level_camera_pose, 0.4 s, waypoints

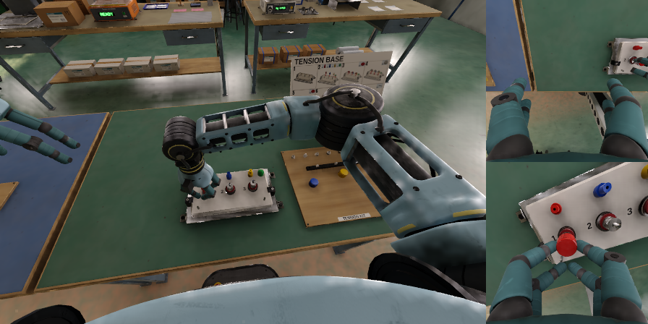R -118 474 233, 0 100 -1, 98 0 -20, 21, tips 18 -19 131, 19 18 131, -19 9 128, -19 -8 128. L -400 259 203, 0 100 0, 99 0 13, 112, tips 19 66 131, 19 -66 131, -19 -66 131, -19 66 131. Base. Camera 570, 0 81 58, 100 0 0
R470619308500600499598500480021t500500500i500500500m500500500r500500500 L400565301500600500599500513112t500500500i500500500m500500500r500500500 B500500500

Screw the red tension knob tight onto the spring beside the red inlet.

R467619312500600500535500406006t501508498i499489496m500499500r500502500
